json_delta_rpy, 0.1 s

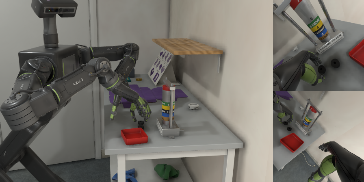R 411 -241 174, 1 1 -100, 85 52 1, 96, tips 15 -12 123, 21 106 124, 4 106 125, -13 107 122, -28 104 102. L 417 102 30, 5 1 -100, -96 -26 -5, 36, tips 15 -20 125, 24 -71 126, 6 -71 125, -10 -42 56, -22 -42 51. Base. Camera 598 -1274 558, -14 95 -27, 99 15 0

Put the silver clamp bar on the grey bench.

{"left": {"position": {"x": 2.2, "y": -3.3, "z": 10.9}, "grip": 0.37, "ring": {"ring_x": 0.0, "ring_y": 0.0, "ring_z": 1.0}, "little": {"little_x": 0.5, "little_y": 1.2, "little_z": 1.2}}}
